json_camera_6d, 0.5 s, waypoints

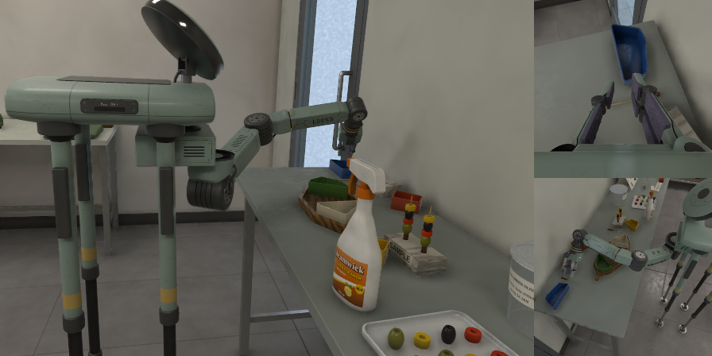R 318 -105 1755, -2 58 82, 100 7 -3, 28. Base. Camera 1416, 5 -96 -27
{"arm": {"position": [0.318, -0.105, 1.755], "rotation": [0.070, -0.815, 0.576, 0.997, 0.067, -0.027], "gripper": 0.028}, "base": [0.000, 0.000, 0.000]}

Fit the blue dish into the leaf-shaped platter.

{"arm": {"position": [0.310, -0.097, 1.862], "rotation": [-0.089, -0.858, 0.505, 0.983, 0.006, 0.182], "gripper": 0.028}, "base": [0.000, 0.000, 0.000]}
